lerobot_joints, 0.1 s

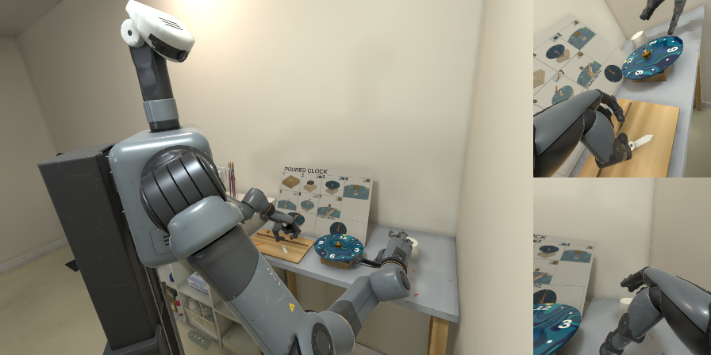R joints 20 24 -46 72 0 13 64, 626 2 78, 29 75 -60, 79 16 59, 96, tips 17 -13 122, 29 104 124, 6 107 125, -18 107 121. L joints -21 65 -35 131 -4 -50 70, 379 257 43, 1 -2 -100, -100 -3 -1, 9, tips 17 -29 108, 26 -64 109, 6 -43 74, -13 -40 67. Torso joints 778. Base. Camera 105 -595 592, 24 92 -30, 95 -28 -11
{"right_j1.pos": 19.9, "right_j2.pos": 24.0, "right_j3.pos": -45.6, "right_j4.pos": 72.4, "right_j5.pos": 0.2, "right_j6.pos": 13.3, "right_j7.pos": 64.4, "right_grip.pos": 100, "right_thumb_x.pos": 16.8, "right_thumb_y.pos": -13.1, "right_thumb_z.pos": 121.7, "right_index_x.pos": 28.9, "right_index_y.pos": 104.3, "right_index_z.pos": 124.1, "right_middle_x.pos": 5.6, "right_middle_y.pos": 107.1, "right_middle_z.pos": 124.7, "right_ring_x.pos": -18.0, "right_ring_y.pos": 106.9, "right_ring_z.pos": 121.4, "left_j1.pos": -21.4, "left_j2.pos": 65.2, "left_j3.pos": -34.9, "left_j4.pos": 131.1, "left_j5.pos": -4.2, "left_j6.pos": -50.0, "left_j7.pos": 70.1, "left_grip.pos": 9, "left_thumb_x.pos": 17.2, "left_thumb_y.pos": -28.7, "left_thumb_z.pos": 107.6, "left_index_x.pos": 25.5, "left_index_y.pos": -64.0, "left_index_z.pos": 109.0, "left_middle_x.pos": 5.6, "left_middle_y.pos": -43.4, "left_middle_z.pos": 74.5, "left_ring_x.pos": -13.1, "left_ring_y.pos": -40.0, "left_ring_z.pos": 66.8, "t1.pos": 778.0, "forward.pos": 0.0, "left.pos": 0.0, "turn_left.pos": 0.0}

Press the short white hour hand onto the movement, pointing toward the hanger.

{"right_j1.pos": 20.0, "right_j2.pos": 23.9, "right_j3.pos": -45.6, "right_j4.pos": 72.4, "right_j5.pos": 0.2, "right_j6.pos": 13.2, "right_j7.pos": 64.4, "right_grip.pos": 100, "right_thumb_x.pos": 17.0, "right_thumb_y.pos": -12.6, "right_thumb_z.pos": 121.6, "right_index_x.pos": 29.3, "right_index_y.pos": 106.0, "right_index_z.pos": 124.1, "right_middle_x.pos": 5.6, "right_middle_y.pos": 107.4, "right_middle_z.pos": 124.6, "right_ring_x.pos": -17.6, "right_ring_y.pos": 106.9, "right_ring_z.pos": 121.5, "left_j1.pos": -24.2, "left_j2.pos": 58.3, "left_j3.pos": -34.4, "left_j4.pos": 130.0, "left_j5.pos": -10.9, "left_j6.pos": -59.7, "left_j7.pos": 78.8, "left_grip.pos": 9, "left_thumb_x.pos": 17.1, "left_thumb_y.pos": -28.8, "left_thumb_z.pos": 107.6, "left_index_x.pos": 25.3, "left_index_y.pos": -63.3, "left_index_z.pos": 109.0, "left_middle_x.pos": 5.6, "left_middle_y.pos": -43.4, "left_middle_z.pos": 74.6, "left_ring_x.pos": -13.3, "left_ring_y.pos": -40.0, "left_ring_z.pos": 66.1, "t1.pos": 777.0, "forward.pos": 0.0, "left.pos": 0.0, "turn_left.pos": 0.0}
